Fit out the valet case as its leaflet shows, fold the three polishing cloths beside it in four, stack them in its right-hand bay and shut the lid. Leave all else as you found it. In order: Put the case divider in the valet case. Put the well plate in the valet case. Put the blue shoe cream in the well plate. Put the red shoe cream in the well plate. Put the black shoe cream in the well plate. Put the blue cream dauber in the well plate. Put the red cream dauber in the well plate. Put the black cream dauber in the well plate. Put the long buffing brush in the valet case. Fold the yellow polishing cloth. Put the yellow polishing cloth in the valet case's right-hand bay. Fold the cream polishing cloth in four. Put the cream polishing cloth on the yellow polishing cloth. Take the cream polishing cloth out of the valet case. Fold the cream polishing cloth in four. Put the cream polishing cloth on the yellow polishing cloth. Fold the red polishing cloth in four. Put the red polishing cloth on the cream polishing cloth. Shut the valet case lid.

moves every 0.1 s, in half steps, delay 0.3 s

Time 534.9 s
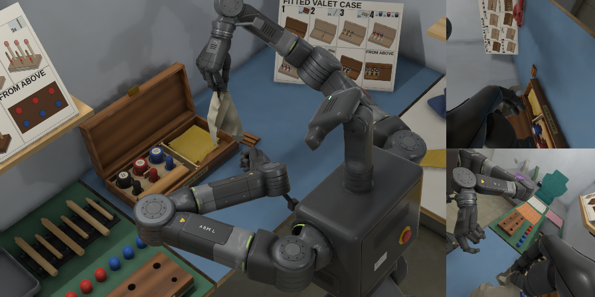C544 R481785603508599494446500416000t516536625i524549625m507548625r490543555l478542551e548780613 L492831566431564532458500409045t515484624i524424625m506423626r490460566l479461559e443797498

hold
hold
hold
hold
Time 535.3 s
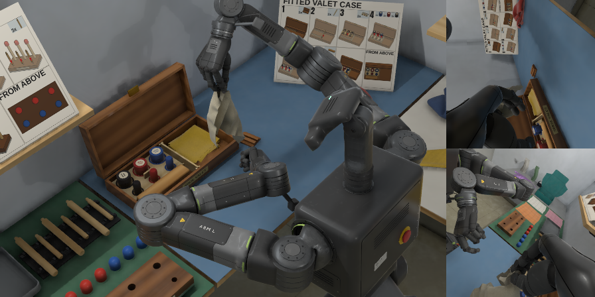C544 R481785603508599494446500416000t516536625i524549625m507548625r490543555l478542551e548780613 L492831566431564532458500409045t515484624i524424625m506423626r490460566l479461559e443797498

hold
hold
hold
hold
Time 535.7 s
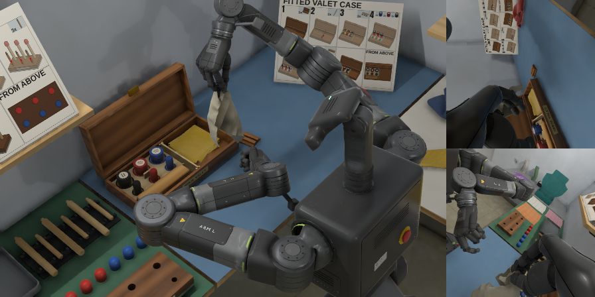C544 R481785603508599494446500416000t516536625i524549625m507548625r490543555l478542551e548780613 L492831566431564532458500409045t515484624i524424625m506423626r490460566l479461559e443797498

L498496503502504501500m500502500
L495494509503508502500t500495501i500504501m500505500
L489492517503514505500t500495501
L486490524503520505500t500495500i500504500
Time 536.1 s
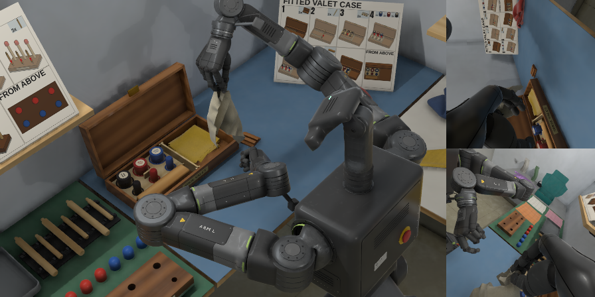C544 R481785603508599494446500416000t516536625i524549625m507548625r490543555l478542551e548780613 L492831566431564533457500410045t515484624i524424625m506423626r490460566l479461559e443797498

L481488531505526507500t500496499m500503499
L479486537507530508500t499499500m500501500
L476486540508532509500
L476486540508532509500e490496454
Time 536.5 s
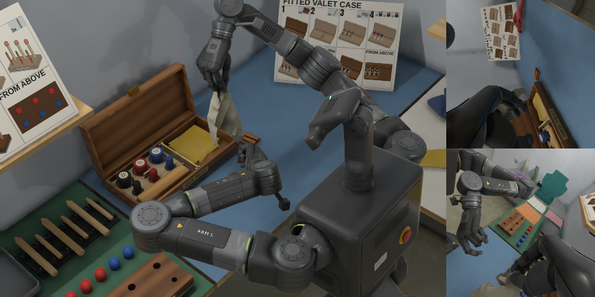C544 R481785603508599494446500416000t516536625i524549625m507548625r490543555l478542551e548780613 L490829571433561542447500415035t516478625i524428625m506428625r490460566l479461559e441797493

L475486539508532509500e494494459
L475486539507530508500e493492464
L475498539506522505500e498498483
L476508537505512504500e498504496
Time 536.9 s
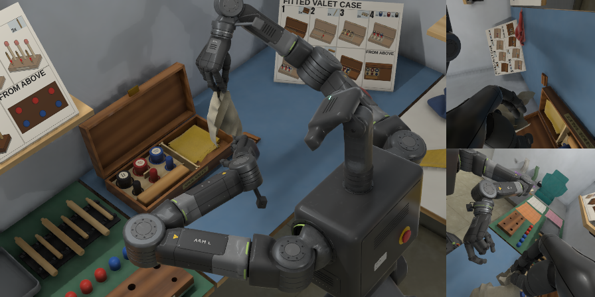C544 R481785603508599494446500416000t516536625i524549625m507548625r490543555l478542551e548780613 L485826580440554559430500429034t515478625i524428625m506429625r490460566l479461559e438797484

L479514530502506501500
L486512522
L493508509
hold
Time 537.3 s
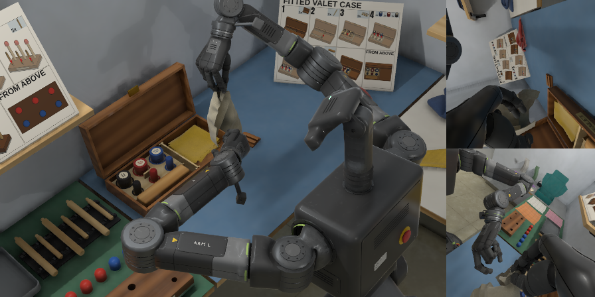C544 R481785603508599494446500416000t516536625i524549625m507548625r490543555l478542551e548780613 L479826588447550569421500439034t515478625i524428625m506429625r490460566l479461559e438796480

L501498498
hold
hold
L502500501503502502500
L499502504508504506500
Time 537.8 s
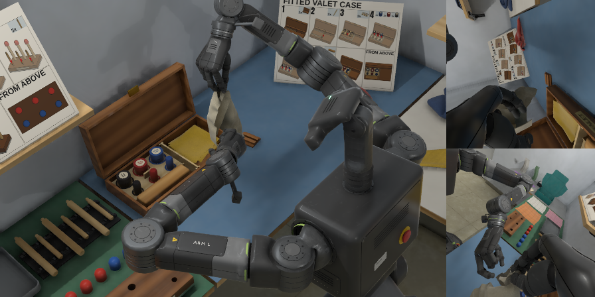C544 R481785603508599494446500416000t516536625i524549625m507548625r490543555l478542551e548780613 L478828590448550569420500440034t515478625i524428625m506429625r490460566l479461559e438798480

L495506506514506508500
L494510508517508511500
L490512513514508511500
L490510520513506510500
L489506524
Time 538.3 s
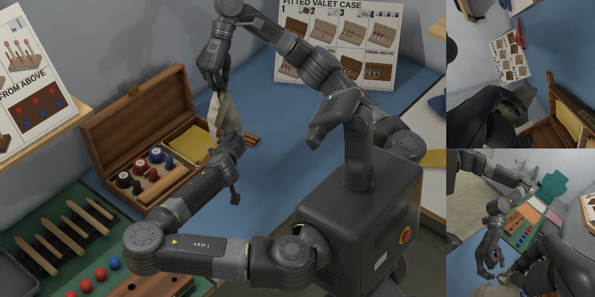C544 R481785603508599494446500416000t516536625i524549625m507548625r490543555l478542551e548780613 L477829591448544573419500442034t515478625i524428625m506429625r490460566l479461559e437801480

L491504524503502502500
L494500513
hold
hold
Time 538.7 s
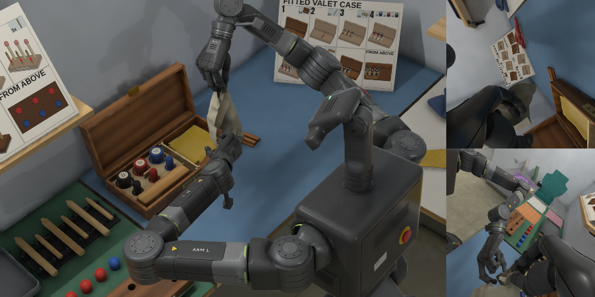C544 R481785603508599494446500416000t516536625i524549625m507548625r490543555l478542551e548780613 L474831595448535578417500445034t515478625i524428625m506429625r490460566l479461559e438807479

L501498498
hold
Lt500497499m500501499
L503498500t500493499i500504500m500505499
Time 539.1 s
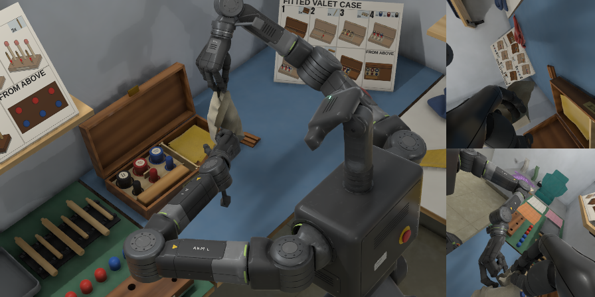C544 R481785603508599494446500416000t516536625i524549625m507548625r490543555l478542551e548780613 L474831597449534579416500445034t515478625i524428625m506429625r490460566l479461559e438807480

Lm500505500
Lt500496500i500504500
Lt500497500i500504500m500504500
Lt500497500i500504500m500505500
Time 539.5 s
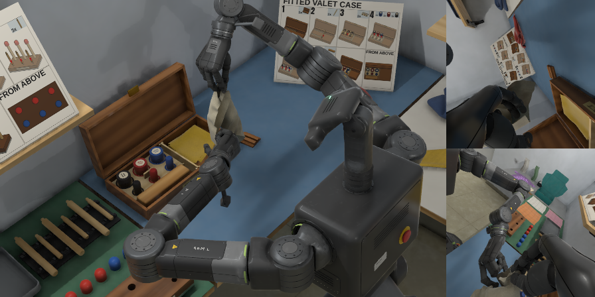C544 R481785603508599494446500416000t516536625i524549625m507548625r490543555l478542551e548780613 L474831597449534579416500445030t515475624i524429625m506431625r490460566l479461559e438807480

Lt500497500i500504500
Lt500497500i500504500m500504500
Lt500497500i500504500m500505500
Lt500497500i500505500m500505500
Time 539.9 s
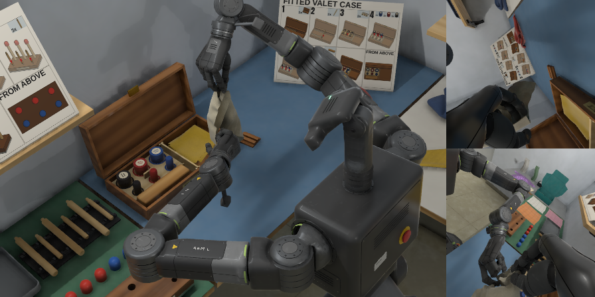C544 R481785603508599494446500416000t516536625i524549625m507548625r490543555l478542551e548780613 L474831597449534579416500445019t515470624i524435625m506437625r490460566l479461559e438807481

Lt500496500i500505500m500505500
Lt500496500i500505500m500505500
Lt500496500i500505500m500505500
Lt500496500i500505500m500504500
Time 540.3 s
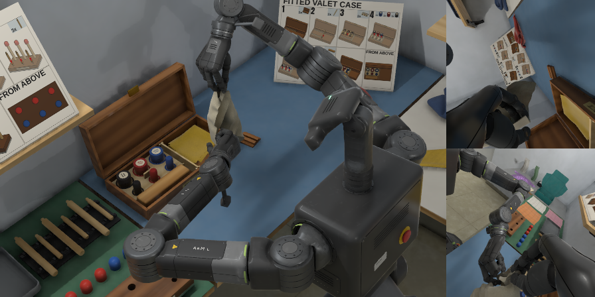C544 R481785603508599494446500416000t516536625i524549625m507548625r490543555l478542551e548780613 L474831597449534579416500445010t515467624i524440625m506442625r490460566l479461559e438807481

Lt500496500i500505500m500503500
L503498500t500496500i500505500m500505500
L504498501t500495500i500506499
Lt500493499
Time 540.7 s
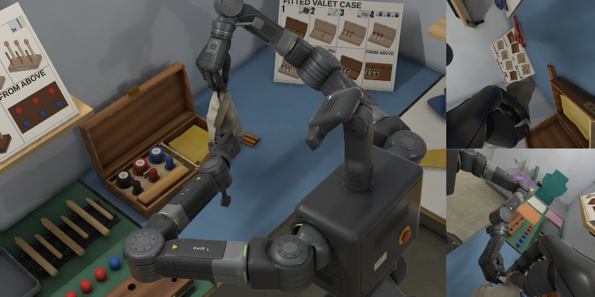C544 R481785603508599494446500416000t516536625i524549625m507548625r490543555l478542551e548780613 L474831597449534579416500445000t515462624i524446626m506448625r490460566l479461559e438807481

L504498501t500490497i498505498m500505497
Lt502478492i496510496m499511494r500500497l500499498
Lt503469486i494515494m498516491l501500497
L503498500t503468485i495516493m497517490r500500497l501499497
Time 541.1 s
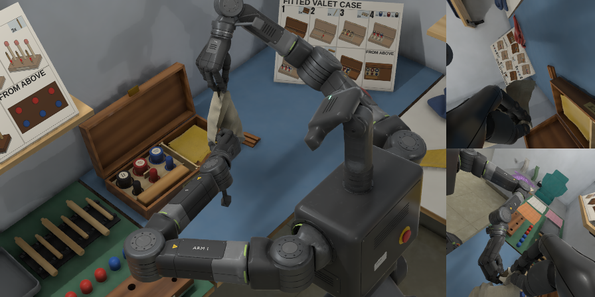C544 R481785603508599494446500416000t516536625i524549625m507548625r490543555l478542551e548780613 L474831598449534579416500445000t515462626i525450626m506450627r490460566l479461559e438807481

Lr500500497l501499498
Li494513494r500500497l500500498
Li497515493r500500497l500500498
Lm498513492r500500497l500500498
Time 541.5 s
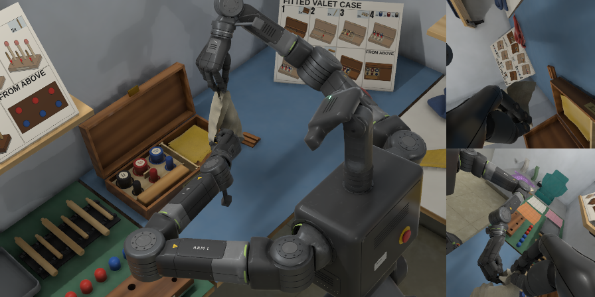C544 R481785603508599494446500416000t516536625i524549625m507548625r490543555l478542551e548780613 L474831598449534579416500445000t515460625i525452625m506453626r490460563l479461557e438807481

Ll500499498
Lr500499498l500499498
Lr500499498l500499498
hold
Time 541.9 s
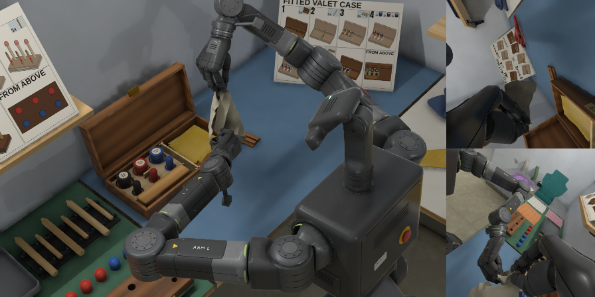C544 R481785603508599494446500416000t516536625i524549625m507548625r490543555l478542551e548780613 L474831598449534579416500445000t514460625i523451625m506453625r490460560l479460554e438807481

Lr499499499l500499499
hold
Lr500499499
Lr500498499
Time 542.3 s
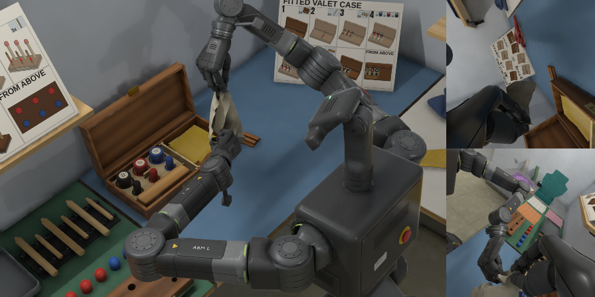C544 R481785603508599494446500416000t516536625i524549625m507548625r490543555l478542551e548780613 L474831598449534579416500445000t515460625i523451625m506453625r490459557l478459552e438807481

hold
hold
hold
hold
hold
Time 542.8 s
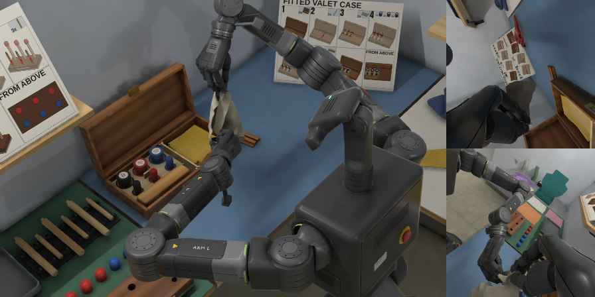C544 R481785603508599494446500416000t516536625i524549625m507548625r490543555l478542551e548780613 L474831598449534579416500445000t515460625i523451625m506453625r490457556l478458551e438807481

R503498500500498500500 L498496496498500499500
R503500500502496501500 L495496491496502499500
R504500498503494500500 L490496487492502501500
R506500499504492501500 L485494483487504500500
R507502501504492501500 L483494479484504500500
R509504502507490501500e503492500 L479494476480504500500
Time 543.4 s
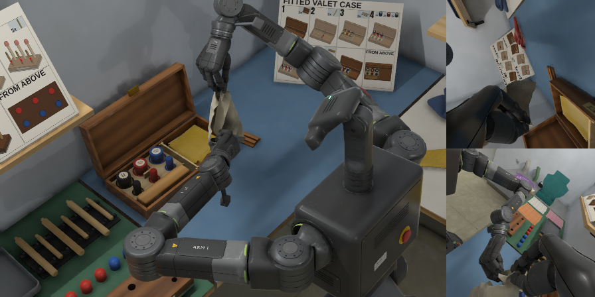C544 R481785603508600495447500415000t516536625i524549625m507548625r490543555l478542551e548780613 L473831597449536578416499446000t515460625i523451625m506453625r490457556l478458551e438806481

R509508502507488501500e504490501 L477494471477506500500
R509508502507486501500e503490500 L473488469474508500500
R508510503506488499500 L477490471477506500500
R506506502504490501500 L479486478480504500500
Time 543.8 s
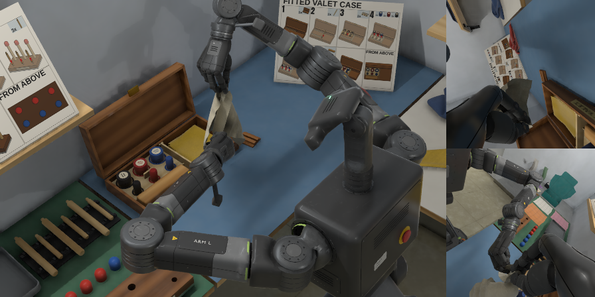C544 R482786604508600499453503412000t516536625i524549625m507548625r490543555l478542551e548779613 L469831592452546575414492449000t514460625i523451625m506453625r490457556l478458551e437793477

R506508502504490501500t502532486 L482490481481502498500e535414504
R509510502507488501500e504496501 L478482480480502500500e516460490
R509514502507486501500e506496502 L480482477476504499500e495506483
R509516502507486501500e506498502 L481476475473508499500e490520487
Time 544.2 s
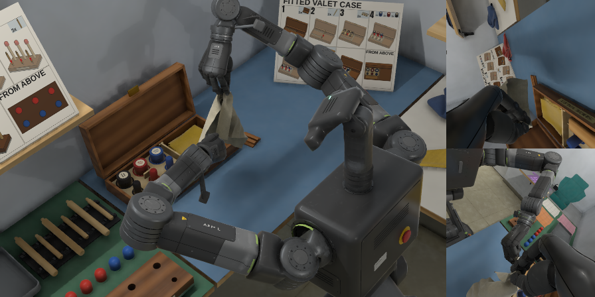C544 R483788605508600504461507408000t516536625i524549625m507548625r490543555l478542551e549779613 L464829587455556569412485455000t514460625i523452625m506453625r490457556l478458551e443770475

R509518502507486501500e505500504 L484476475473508499500e491520493
R509518505509486502500e506500505 L485476478473508499500e496510505
R510518503509484502500e505500504 L486474482473506499500e503496512
R510520503507484501500e502500504 L490472484473506499500
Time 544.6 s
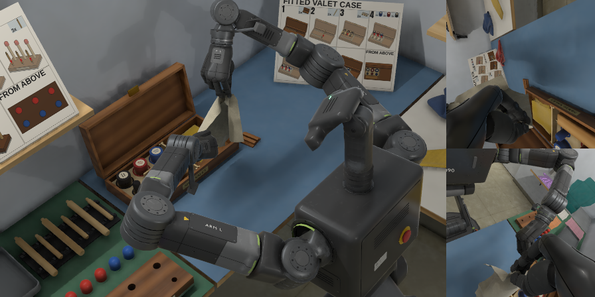C544 R484792606507599510470511405000t517536625i524549625m507548625r490543555l478542551e550778614 L460825582458568560410478461000t514460625i523452625m506453626r490457556l478458551e444767472

R510522503507486501500e508498506 L490470487473506499500
R509522505507486501500e506500505 L490470487472506501500
R510522503508486499500e509500505 L493468489473508502500
R510524503507484501500e506500505 L496468492474508500500
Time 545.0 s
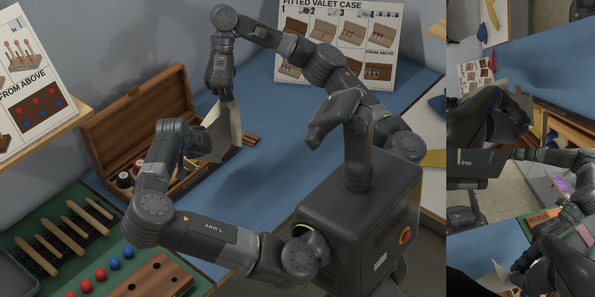C544 R485797607505599516481517403000t517536625i524549625m507548625r490543555l478542551e551779615 L457821578461579548408472471000t514460625i523452625m506453626r490457556l478458551e444767474

R510526503509484502500e509504507 L497472495473506499500
R508524503509486502500e511500506 L498468499473506499500
R509528505508486499500e509502505 L501472498472506501500
R509526502507486501500 L504468501473506502500
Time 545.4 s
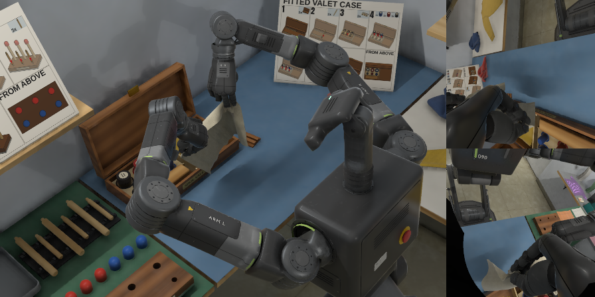C544 R487802608502598522491522403000t517536625i524549625m507547625r490543555l478542551e553779616 L455815575464587534407468482000t514460625i523452625m506452626r490457556l478458551e447763480

R509528502507484501500 L508468503474506500500
R510528503507486501500 L509470505477506500500
R509524502507488501500 L508476506479506501500
R507520501504490501500 L508482506482504501500
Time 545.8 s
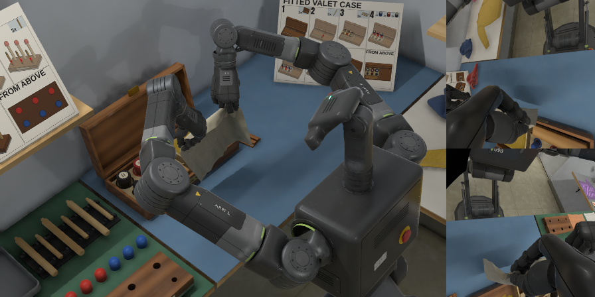C544 R488808609499596528501528404000t517536625i524549625m507547624r490543555l478542551e556779618 L455809575465592519406466493000t514460625i523452625m506452626r490457556l478458551e451760490

R504514501504492501500 L508484506484504500500
R504510501503494500500 L508488503487502500500
R504508498503496500500 L506490502492502501500
hold
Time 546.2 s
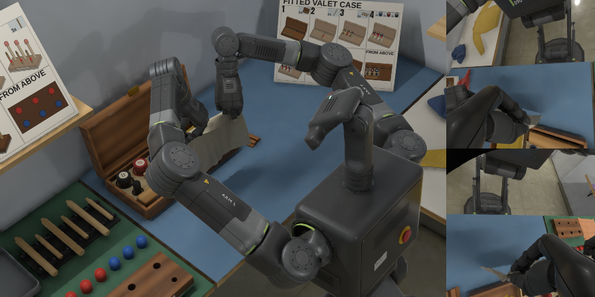C544 R489813610496595532509532406000t517536625i524549625m507547624r490543555l478542551e557782619 L457805576466594507406466502000t514459625i523452625m506452626r490457556l478458551e456759500

hold
R501498498
L501498498
hold
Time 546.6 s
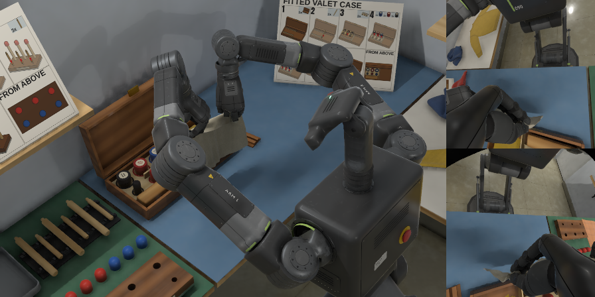C544 R489815610496594533512534407000t517536625i524549625m507547624r490543555l478542551e557783620 L458803577466594502406466505000t514459625i523452625m506452626r490457556l478458551e459759505

hold
hold
hold
hold
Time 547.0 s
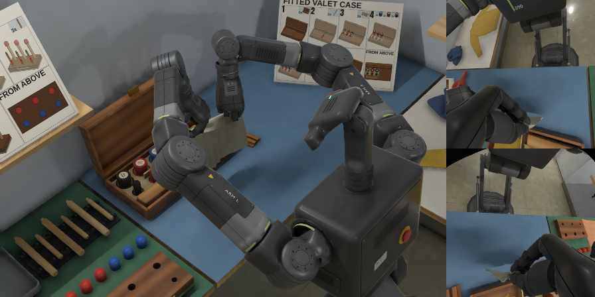C544 R489815610496594533512533406000t517536625i524549625m507547624r490543555l478542551e558783620 L458803577466594502406466505000t514459625i523452625m506452626r490457556l478458551e459759505

hold
hold
hold
hold
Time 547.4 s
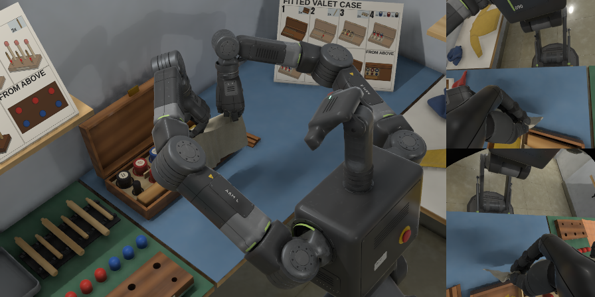C544 R489815610496594533511533406000t517536625i524549625m507547624r490543555l478542551e558783620 L458803577466594502406466505000t514459625i523452625m506452626r490457556l478458551e459759505

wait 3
R495504503 L496500502
R488510509503500500500 L488502509499500502500
R480520512 L483508515
R476528514503500500500 L481512518500500503500
R475536516504498501500 L480520520500500503500e511514524
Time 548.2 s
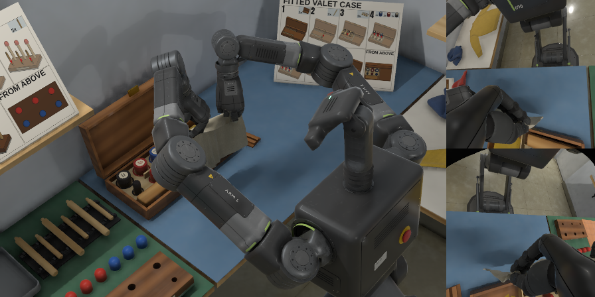C544 R489815611496594533511533406000t517536625i524549625m507547624r490543555l478542551e557783620 L457803577466594502406466505000t514459625i523452625m506452626r490457556l478458551e459759506

R478542515 L481524518501500506500
R484546510503500502500e491518498 L487532513
R492548504e496518502 L492540507
R502550497503498500500 L500548497
